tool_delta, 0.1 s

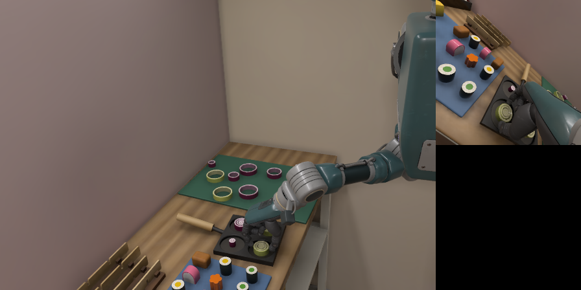R 51 633 715, -2 100 2, -92 -2 38, 24, tips 15 19 124, 15 72 125, 6 44 72, -10 40 65, -22 39 58. Base. Camera 660, -4 43 90, 100 9 0

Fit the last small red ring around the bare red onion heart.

R500501500500500500503t500498500i500504500m500500501r500500501l500500501 B500500500
